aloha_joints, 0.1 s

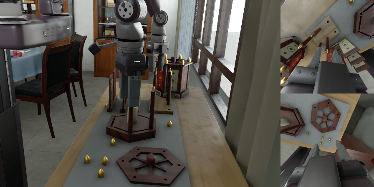R joints 14 41 13 106 0 19 -40, 431 -281 234, 1 0 -100, 44 -90 0, 58. L joints 5 45 29 76 0 30 -55, 499 230 196, -1 0 -100, -76 -65 0, 40. Torso joints 952. Base. Camera 497 -927 471, -5 94 -32, 100 7 4
[0.095, 0.789, 0.506, 1.323, -0.001, 0.527, -0.957, 0.42, 0.246, 0.718, 0.222, 1.853, 0.008, 0.339, -0.706, 0.61, 0.952, 0.000, 0.000, 0.000]

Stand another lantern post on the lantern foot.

[0.092, 0.866, 0.515, 1.277, -0.001, 0.485, -0.953, 0.42, 0.246, 0.718, 0.221, 1.853, 0.008, 0.340, -0.706, 0.61, 0.952, 0.000, 0.000, 0.000]
